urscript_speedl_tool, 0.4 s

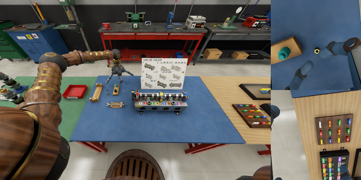R 863 435 239, 0 100 0, 79 0 61, 195, tips 0 -110 179, 145 0 158, 0 110 179, -145 0 158. L -165 647 721, 0 100 -1, -40 1 92, 24, tips 0 22 163, 141 0 162, 0 -22 163, -146 0 158. Base. Head 10 48. Camera 694, 0 75 66, 100 0 0

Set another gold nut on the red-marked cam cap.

speedl(in_tool([-0.001, 0.000, 0.001, 0.00, 0.00, 0.00]), a=5) # right
rq_move(0) # right
set_thumb([0.000, 0.000, 0.000]) # right
set_index([0.000, 0.000, 0.000]) # right
set_middle([0.000, 0.000, 0.000]) # right
set_ring([0.000, 0.000, 0.000]) # right
speedl(in_tool([-0.001, 0.001, 0.006, 0.00, 0.00, -0.03]), a=5) # left
rq_move(224) # left
set_thumb([0.000, 0.000, 0.000]) # left
set_index([0.000, 0.000, 0.000]) # left
set_middle([0.000, 0.000, 0.000]) # left
set_ring([0.000, 0.000, 0.000]) # left
set_base([0.000, 0.000, 0.000])
set_head([0.00, 0.00])
